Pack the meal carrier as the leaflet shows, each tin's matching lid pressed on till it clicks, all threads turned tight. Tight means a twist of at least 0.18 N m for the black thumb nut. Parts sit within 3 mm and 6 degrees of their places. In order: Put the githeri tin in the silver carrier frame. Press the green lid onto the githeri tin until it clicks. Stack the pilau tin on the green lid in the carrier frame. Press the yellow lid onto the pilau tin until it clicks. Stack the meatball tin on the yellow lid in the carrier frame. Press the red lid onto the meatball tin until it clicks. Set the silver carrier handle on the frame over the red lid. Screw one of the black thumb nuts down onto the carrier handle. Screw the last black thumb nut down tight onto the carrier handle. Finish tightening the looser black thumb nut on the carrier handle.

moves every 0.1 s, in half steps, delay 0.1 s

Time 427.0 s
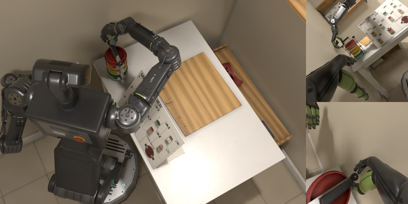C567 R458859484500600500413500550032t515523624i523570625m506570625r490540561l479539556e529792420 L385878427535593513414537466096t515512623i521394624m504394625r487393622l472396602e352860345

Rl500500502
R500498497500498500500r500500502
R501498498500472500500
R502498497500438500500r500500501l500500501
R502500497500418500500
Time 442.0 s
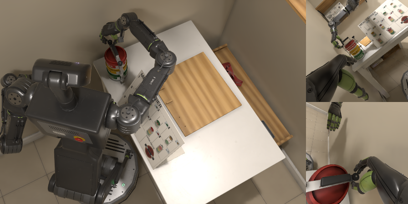C567 R458859484500600500401500511031t515524624i524570625m506570625r490540566l478539559e523805422 L385878427535593513413537466096t515512623i521394624m504394625r487393622l472396602e352860345

R500498497500414500500
R500498497500442500500
hold
hold
R505498496501500498500
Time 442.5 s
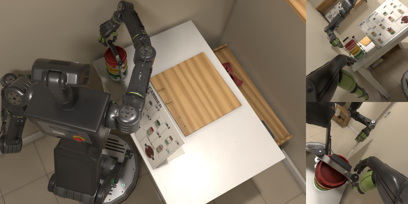C567 R457859484499600499411499454031t515524624i524570625m506570625r490540566l478539559e503805429 L385878428535593513414537466096t515512623i521394624m504394625r487393622l472396602e352860345

hold
hold
hold
hold
R500496500t500510500i500489500m500489500
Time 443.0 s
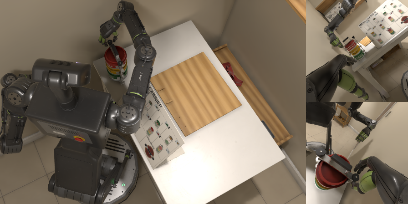C567 R458859483500600500411500454031t515524624i524570625m506570625r490540566l478539559e503805429 L385878427535593513414537466096t515512623i521394624m504394625r487393622l472396602e352860345

R502496501t500512500i500488500m500488500
Rt500509500i500491500m500492500
R501498498t501508497i499499498m500499497r500500499
Rt502522491i498493496m499492494r500500497l501501498
Rt503528488i498490495m499489493
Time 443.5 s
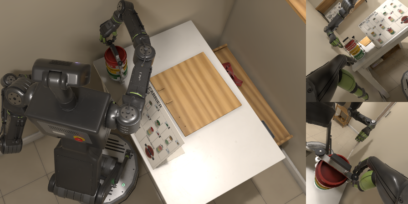C567 R458859484500600500411500454019t515529625i524563626m506563626r490540566l478539559e502805430 L385878427535593513414537467096t515512623i521394624m504394625r487393622l472396602e352860345

Rt502522491i499490496m500490495r500500497l501501497
Rt503524490i498488496m500488495r500500497
Rt503528488i498487495m500486494r500500497l500500498
Rt503527489m499487494r500500497l500500498
R500496497500506500500t504530487i498486495m499486493r500500497l500500498
R500496497500536500500t504531486i497486495m499485493l500500498e555498488
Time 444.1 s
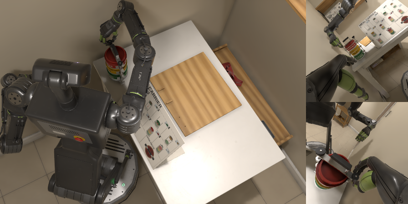C567 R458859484500600500411500454017t515531623i524563624m506563624r490540561l479540555e502805430 L385878428535593513413537467096t515512623i521394624m504394625r487393622l472396602e352860345

R501496498500566500500r500501497l500501498
R502494497500558503500l500501498
R501494498500528503500
hold
Rt508531486r499501499l500501499
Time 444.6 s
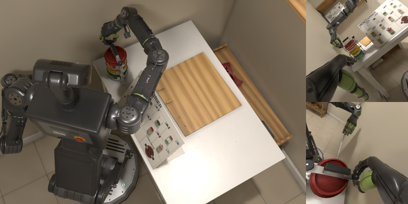C567 R458859484500600500401500488017t512531623i523563624m505564624r490541557l478541552e517806425 L386878427535593513413537467096t515512623i521394624m504394625r487393622l472396602e352860345

hold
R500496500501526498500
R500496500501560498500r500502499e556484476
R501496498502556501500
R501496498500526503500
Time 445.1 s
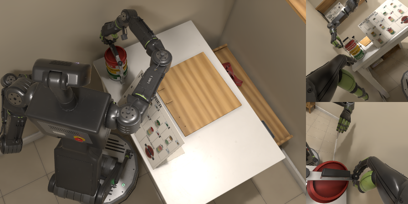C567 R458859484501600500400501509017t513531623i523563624m505563624r490542556l478542551e523804423 L385878427535593513414537467096t515512623i521394624m504394625r487393622l472396602e352860345

hold
R500496500500502500500
hold
hold
R500496500501526498500t509531486i498485495
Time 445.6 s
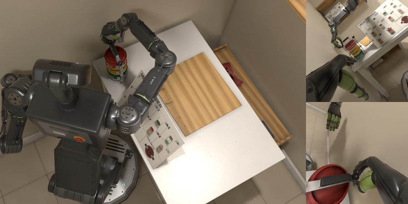C567 R458859484499600500402500520017t513531623i523563624m505564624r490543555l478542551e525804421 L385878427535593513413537466096t515512623i521394624m504394625r487393622l472396602e352860345

R500496500501560498500e533462484
R501496498500556500500
hold
R502496501500508500500
hold
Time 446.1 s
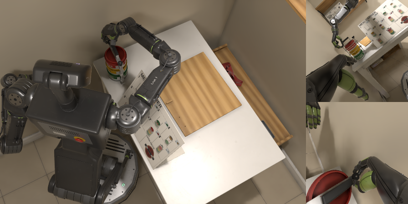C567 R458859484500600500413500549016t513532623i525562624m505564624r490543555l478542551e530798419 L385878427535593513413537467096t515512623i521394624m504394625r487393622l472396602e352861345

hold
Rt508528489i497487495m500486494
Rt504513496i498494498m500494498
Rt500499500i500501500m500501500
Rt500498500i500503500m500503500
Rt500496500i500504500m500504500
Rt501494500i500506500m500506500r500499502l500499501
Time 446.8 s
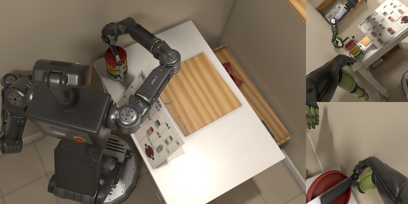C567 R458859484500600500414500550022t513528624i525564625m505565624r490543555l478542551e530798419 L385878427535593513414537466096t515512623i521394624m504394625r487393622l472396602e352861345

Rt502494500i499506500m501503500r500498506l501498505
Rt502497501i499503501m501502501r500498505l500499503
Rr500497505l501498505
Rr500498504l500499504
hold
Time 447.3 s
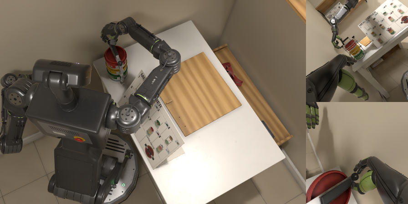C567 R458859484500600500414500550032t515523624i524570626m506570625r490540562l478540556e530798419 L385878427535593513414537466096t515512623i521394624m504394625r487393622l472396602e352861345

Rr500500502
R500498497500498500500r500501502l501500501
R500498497500474500500l501500501
R501498498500440500500
R501498498502418501500
R500498497502412501500
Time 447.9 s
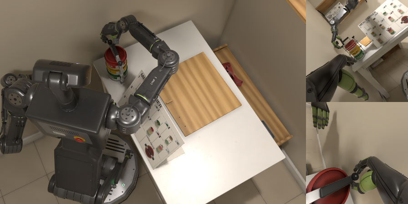C567 R458859484500600499405500531031t515523625i524570626m506570626r490540565l479539559e527802421 L385878427535593513414537466096t515512623i521394624m504394625r487393622l472396602e352861345

R500498497503410500500
R501498496503410500500
R501498496500432500500
R500498497500468500500
hold
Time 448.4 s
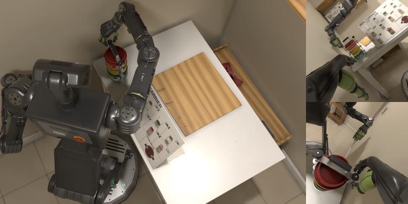C567 R458859484499600500410499456031t515523625i524570626m506570626r490540566l479539559e505806429 L385878428535593513414537466096t515512623i521394624m504394625r487393622l472396602e352861345

R505496496501500498500
hold
R501498498t500502500i500498500m500498500
Rt500513500i500488500m500488500
R501498498t501511498i499494499m500495499
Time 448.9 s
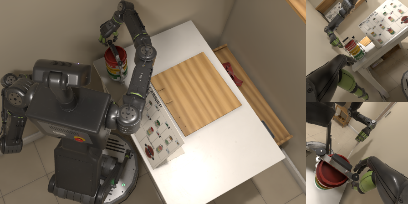C567 R458859484500600500411500454031t515524625i524569626m506570626r490540566l479539559e503805429 L385878427535593513414537466096t515512623i521394624m504394625r487393622l472396602e352861345

R504498498t500505500i500494500m500495500
Rt501510497i499494498m500495497
Rt502523492i498486496m500487495r500501498l500500498
Rt504535484i497480492m499481491r500500497
Rt504537483i497480492m499481491l501500497
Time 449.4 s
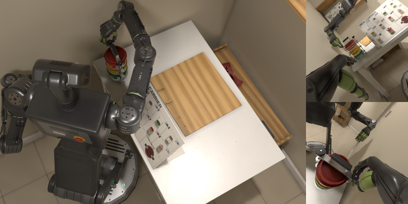C567 R458859484500600500411500454017t515531624i524562626m506563625r490541565l479539558e503805430 L385878427535593513414537466096t515512623i521394624m504394625r487393622l472396602e352861345

Ri496480492m499481491r500500497
Rr500500497l501500498
Rm501481491l500500498
Rt505534484i496482492m502482491r500500497l500500498
R501496498500524500500
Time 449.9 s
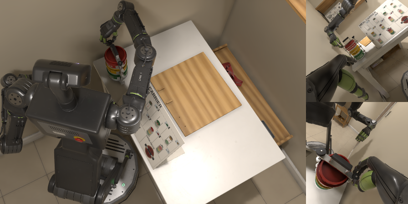C567 R458859484500600500411500454016t515531624i524561626m505563625r490540561l479540555e503806429 L385878427535593513414537466096t515512623i521394624m504394625r487393622l472396602e352861345

R501496498500558500500t504533485i497482493m499483492r500501497l500501498e582500477
R502496497500566500500t504533486i497483494l500501498
R502496497499538502500t507532486i497484494
Rt511531486r499501499l500501498
R499496502t513531487i497487495m500481491r499501499
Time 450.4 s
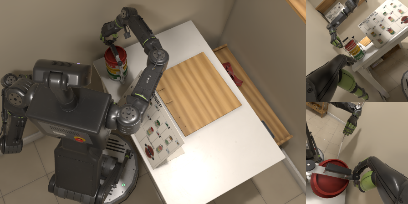C567 R458859483500600499401500488015t508532624i524559625m505564626r491541557l479541552e517806425 L386878427535593513414537466096t515512623i521394624m504394625r487393622l472396602e352860345

hold
R500496500503508500500
R500496500503524500500t514531487m500482492r500502499
R500496500500528500500
hold
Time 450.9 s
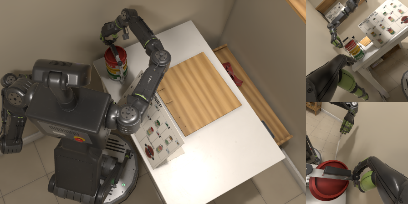C567 R458859483500600500400500497016t508531624i524559625m506565626r490543556l478541551e520806424 L385878427535593513414537467096t515512623i521394624m504394625r487393622l472396602e352860345

R499496502502506501500
hold
R500496503
R500496503500514500500
R499498504501542498500t509530487m499480491
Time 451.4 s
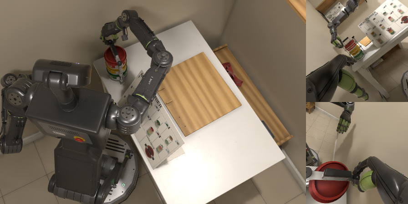C567 R458859483499600500400499502015t514531624i524558625m507565626r490543556l478541551e521806423 L385878427535593513413537467096t515512623i521394624m504394625r487393622l472396602e352860345

R499496502500550500500
R500496500500532500500
Rt503528488m498478490
Rt496515494i499491497m498488495
Rt495511496m499496499
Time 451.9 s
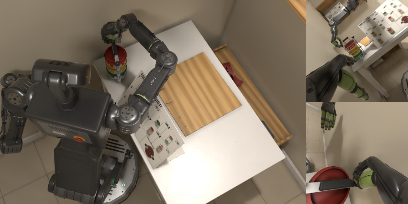C567 R457859484500600500404500528000t523549618i522556624m507550620r490543556l478541551e527804421 L385878428535593513414537466096t515512623i521394624m504394625r487393622l472396602e352860345

Rt496508497i499488496l500501500
Rt496505498i499491497m500499500r500499501l500500501
Rt495493502i499501499m500507501r500498504l501498502
Rt495480504i501510500m500515502r500498508l501498504
Rt495476504i501513500m500515501r500498508l501498507
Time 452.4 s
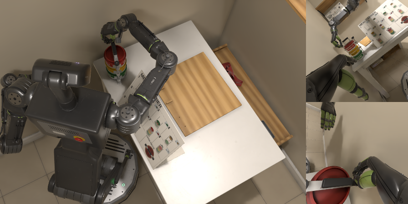C567 R457859484500600500404500528000t519547620i523557625m506557624r490542558l479540552e527804421 L385878427535593513414537466096t515512623i521394624m504394625r487393622l472396602e352860345

Rt496475504i500511501m500511502
Rt495481502m500505501r500499503
Rt498492501l500500502
Rt500501500r500500501
hold
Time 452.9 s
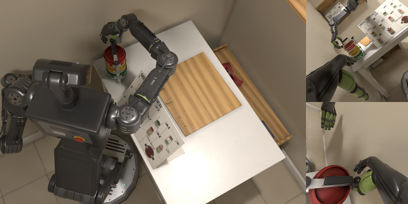C567 R458859484500600500404500528036t514519625i523570626m506570625r490540566l479539559e527804421 L385878428535593513413537466096t515512623i521394624m504394625r487393622l472396602e352860345

Rt501504500
hold
hold
R503498500500474500500
R503498500500432500500
R501500498502410501500
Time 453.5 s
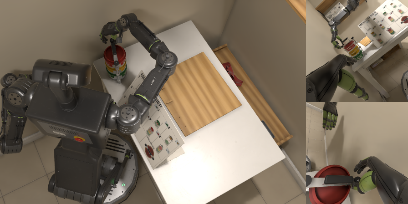C567 R458859484500600500402500521031t515524624i523570626m506570625r490540566l479539559e525805421 L385878427535593513413537467096t515512623i521394624m504394625r487393622l472396602e352860345

R500498500502410501500
R500498500500424500500
R498496499500454500500t497501500
Rt494502499
Rt493503499
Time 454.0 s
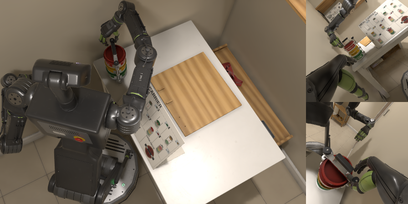C567 R459859484500600499411499455033t520522625i523570626m506570625r490540566l479539559e503806429 L385878428535593513413537467096t515512623i521394624m504394625r487393622l472396602e352860345

R498498499t492503499
Rt491503499
Rt491503499
Rt491503499
hold
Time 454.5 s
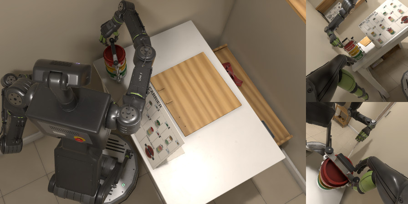C567 R459859484500600499411499454031t517523624i523570626m506570625r490540566l479539559e502806430 L385878427535593513413537467096t515512623i521394624m504394625r487393622l472396602e352860345

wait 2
Rt493501499
R499496502
R499496504503498500500
R500496507503500500500
R499496509503502500500
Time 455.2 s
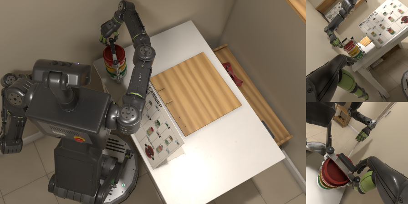C567 R459859484500600500411500453030t515525624i523570626m506570625r490540566l479539559e502806430 L385878427535593513413537467096t515512623i521394624m504394625r487393622l472396602e352860345

R500494507503504500500t497502500
R501490506501508498500t499502500
R503486502500512500500t500502500
R503480500500514500500t502502500
R502474497500518500500t503501500
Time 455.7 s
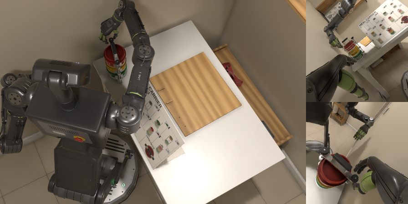C567 R459858487500600500409500459031t510524624i523570626m506570625r490540566l479539559e502805430 L385878428535593513414537466096t515512623i521394624m504394625r487393622l472396602e352860345

R502466497500524500500t504500501
R502464497500528500500t504499500
R501466496502532501500
R501474496500526503500e538490488
R502486497499514502500e520488492
